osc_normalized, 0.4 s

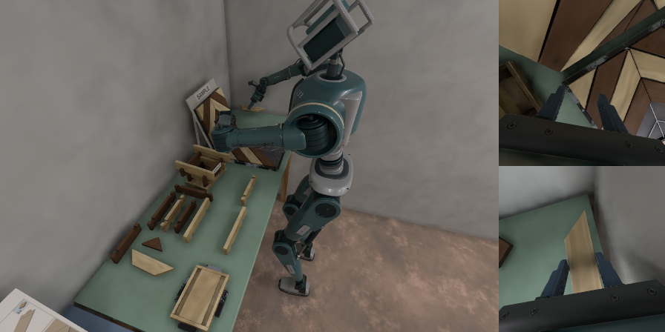R 528 -591 68, 49 0 -87, -2 -100 0, 47. L 474 -71 73, 5 -15 -99, -69 -72 7, 55. Base. Camera 21 899 837, 26 -72 -64, -95 -32 -2

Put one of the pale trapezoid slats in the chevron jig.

[-0.311, 0.114, 0.103, -0.032, -0.007, 0.395, 0.29, -0.330, 0.003, 0.374, 0.000, 0.000, 0.000, -0.01, 0.000, 0.000, 0.000]
